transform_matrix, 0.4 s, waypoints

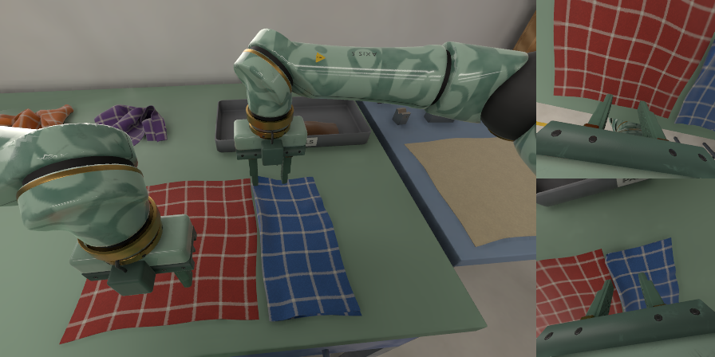R 507 -38 924, 1 0 -100, 1 -100 0, 44. L 326 122 927, 0 0 -100, 3 -100 0, 44. Base. Head -5 48. Camera 183 -7 1281, 67 -6 -74, -9 -100 0
right matrix: 1.000 0.013 0.015 0.507 0.013 -1.000 -0.004 -0.038 0.015 0.004 -1.000 0.924; gripper: 0.044
left matrix: 1.000 0.026 0.002 0.326 0.026 -1.000 -0.001 0.122 0.002 0.001 -1.000 0.927; gripper: 0.044
base: 0.000 0.000 0.000
head: -0.088 0.838

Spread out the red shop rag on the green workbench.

right matrix: 1.000 0.013 0.010 0.452 0.013 -1.000 -0.006 -0.052 0.010 0.006 -1.000 0.929
left matrix: 1.000 0.026 0.002 0.389 0.026 -1.000 0.007 0.214 0.003 -0.007 -1.000 0.935
